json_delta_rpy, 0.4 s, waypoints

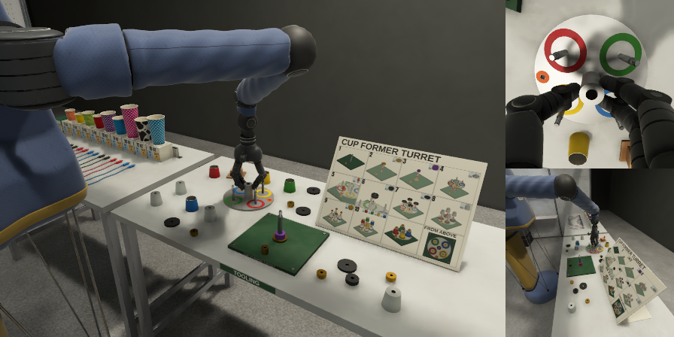R 809 -181 63, 0 0 -100, -27 96 0, 22, tips 0 -23 176, 15 22 178, -15 21 178. Base. Camera -248 -944 710, 75 53 -40, 57 -82 -2

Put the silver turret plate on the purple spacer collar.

{"arm": {"position": {"x": 0.1, "y": -0.3, "z": 5.6}, "rotation": {"roll": -0.1, "pitch": -0.1, "yaw": -0.2}, "grip": 0.04, "thumb": {"thumb_x": 0.0, "thumb_y": 30.2, "thumb_z": -14.6}, "index": {"index_x": 0.0, "index_y": -24.2, "index_z": -9.2}, "middle": {"middle_x": 0.0, "middle_y": -23.0, "middle_z": -10.0}}, "base": {"forward": -0.1, "left": 0.1, "turn_left": 0.0}}
